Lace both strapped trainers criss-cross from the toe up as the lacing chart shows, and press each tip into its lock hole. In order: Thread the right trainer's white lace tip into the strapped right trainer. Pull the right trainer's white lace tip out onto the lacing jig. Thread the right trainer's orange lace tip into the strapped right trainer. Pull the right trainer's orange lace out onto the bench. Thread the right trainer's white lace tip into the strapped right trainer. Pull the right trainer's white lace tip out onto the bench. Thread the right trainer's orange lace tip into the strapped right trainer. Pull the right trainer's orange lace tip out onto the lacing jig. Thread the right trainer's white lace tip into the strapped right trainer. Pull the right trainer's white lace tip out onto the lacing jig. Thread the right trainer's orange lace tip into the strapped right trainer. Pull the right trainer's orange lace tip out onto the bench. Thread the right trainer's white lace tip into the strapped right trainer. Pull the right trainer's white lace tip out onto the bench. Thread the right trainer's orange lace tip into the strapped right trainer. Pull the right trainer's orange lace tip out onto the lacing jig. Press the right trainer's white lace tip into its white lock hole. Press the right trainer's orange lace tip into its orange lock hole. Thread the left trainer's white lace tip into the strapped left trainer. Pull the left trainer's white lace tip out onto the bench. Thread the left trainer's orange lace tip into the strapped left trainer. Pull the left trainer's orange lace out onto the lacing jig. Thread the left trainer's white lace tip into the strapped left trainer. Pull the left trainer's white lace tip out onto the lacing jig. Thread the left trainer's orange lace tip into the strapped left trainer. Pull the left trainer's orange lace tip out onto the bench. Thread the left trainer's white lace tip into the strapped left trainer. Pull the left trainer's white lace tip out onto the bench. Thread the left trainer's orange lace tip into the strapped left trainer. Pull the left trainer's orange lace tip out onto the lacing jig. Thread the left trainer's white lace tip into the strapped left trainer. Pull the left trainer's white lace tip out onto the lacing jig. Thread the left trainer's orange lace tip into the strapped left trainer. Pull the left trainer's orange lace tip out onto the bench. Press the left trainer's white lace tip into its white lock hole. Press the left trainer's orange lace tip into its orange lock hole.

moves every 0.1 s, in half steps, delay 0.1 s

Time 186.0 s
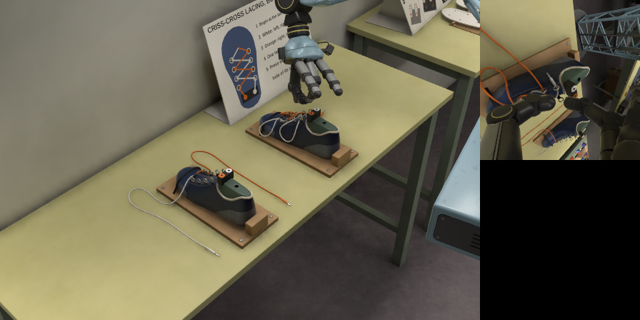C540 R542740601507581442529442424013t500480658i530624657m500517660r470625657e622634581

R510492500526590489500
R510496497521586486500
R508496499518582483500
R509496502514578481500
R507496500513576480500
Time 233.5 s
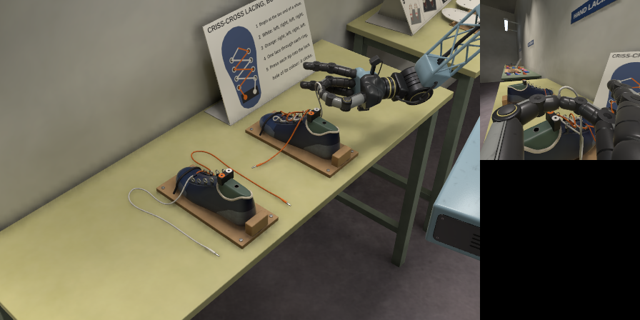C540 R550730594404491475475500597000t500488658i530595676m500507661r470595677e667640573

hold
hold
hold
hold
hold
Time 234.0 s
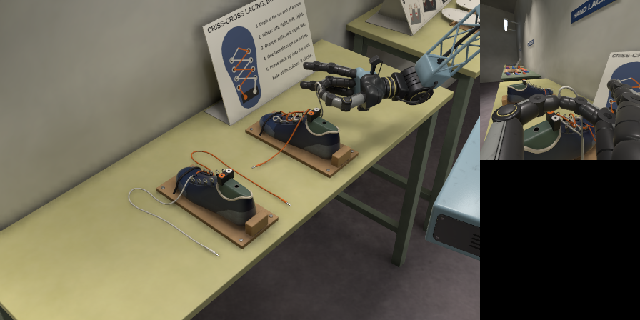C540 R550730594404491475475500597000t500488658i530595676m500507661r470595677e668639573

hold
hold
hold
hold
hold
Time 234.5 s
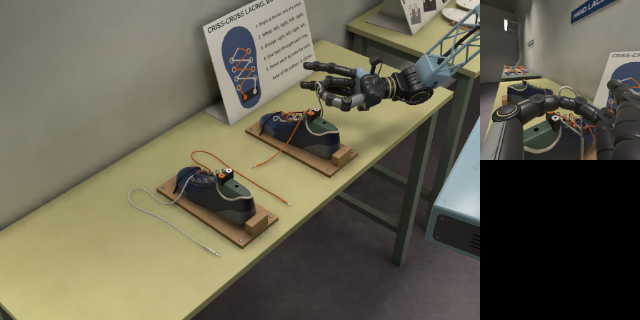C540 R550730594404491475475500597000t500488658i530595676m500507661r470595677e668639573

hold
hold
R499512494500500490500
R497522490502500481500
R497522490503500482500
R498516496
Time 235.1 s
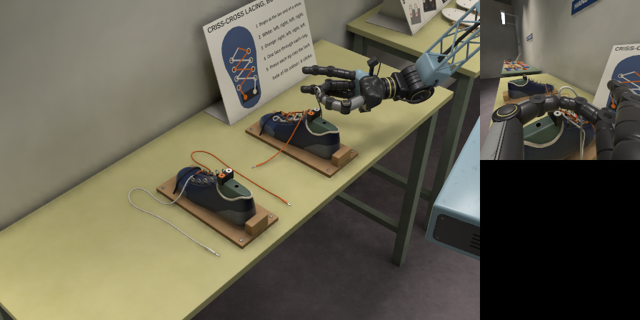C540 R549733593403499475475501597000t500488658i530595676m500507661r470595677e667637574

R500510500501500496500
hold
hold
hold
hold
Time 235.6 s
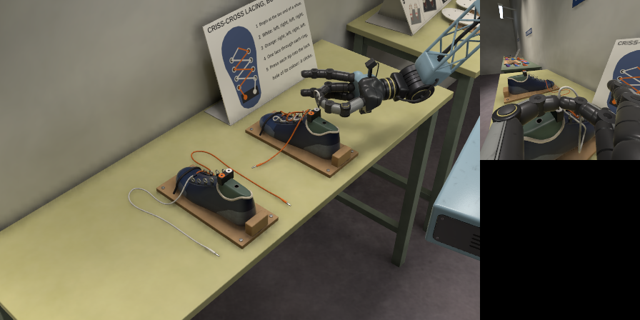C540 R549735593403502475475502597000t500488658i530595676m500507661r470595677e666635574

R498500499
R497502498
R497504498
R496504499
R496504499
